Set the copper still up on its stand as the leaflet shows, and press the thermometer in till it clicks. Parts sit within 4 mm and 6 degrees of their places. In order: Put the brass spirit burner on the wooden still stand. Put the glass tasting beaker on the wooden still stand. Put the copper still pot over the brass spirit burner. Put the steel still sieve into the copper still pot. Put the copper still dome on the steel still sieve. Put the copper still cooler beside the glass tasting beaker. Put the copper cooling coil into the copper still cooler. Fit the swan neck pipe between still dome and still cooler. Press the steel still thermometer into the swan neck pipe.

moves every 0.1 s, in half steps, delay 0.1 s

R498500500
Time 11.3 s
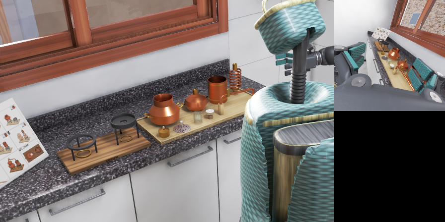C527 R609674682401508492492499600112e743628604

R498496500
R500486498e500486500
R500472498e500472500
R498460498e500462500
R498452500e500456498
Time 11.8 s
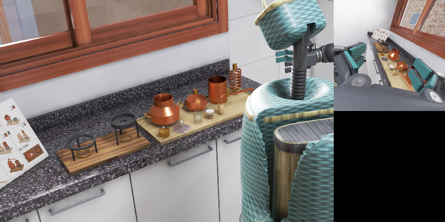C527 R609668681401508492492499600112e744623604

R498448500e499454496
R498458498e500460498
R500462498e500464500
R500462500e500462500
R498464500e500462502
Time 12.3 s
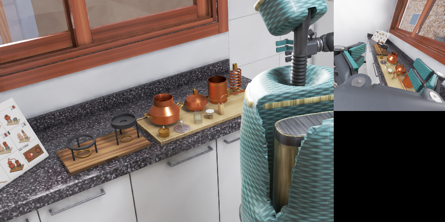C527 R609656682401508492492499600112e743612604

R498460498e500460502
R498456498e500458500
R498456500e500458500
R498458500e500458500
R500460500e500458500
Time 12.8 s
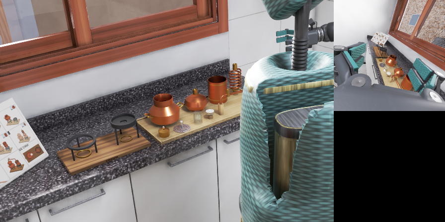C527 R609644682401508492492499600112e743600604

R500464498e500460500
R498472498e501466504
R498484500e501480504
hold
hold
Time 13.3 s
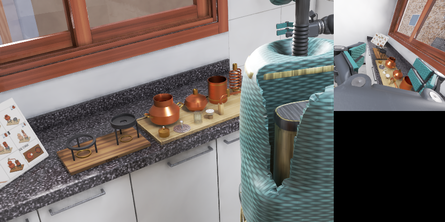C527 R609639682401508492492499600112e743593605

hold
hold
hold
B500500503
B499500512
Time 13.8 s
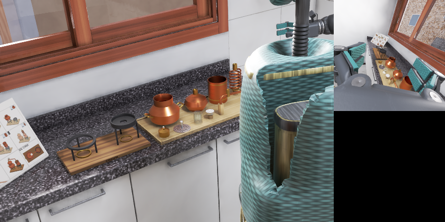C527 R608638682401508491491499600112e743593605

B497500524
R494500499 B495500536
B494500547
R494498499 B493500556
B492500563
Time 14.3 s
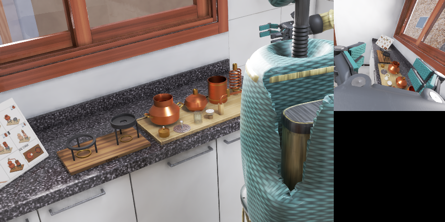C527 R584638680403508477476499597112e729593625

B492499569
B491499574
R495500497 B491499575
R497498496 B491499576
B491499573
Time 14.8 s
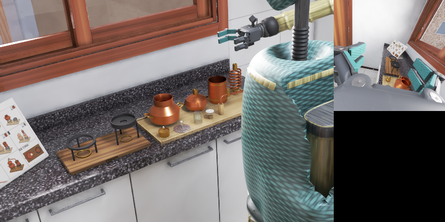C527 R541638669413508451450499587112e696593656

B492499570
B492499565
B493500557
B494500548
B495500538
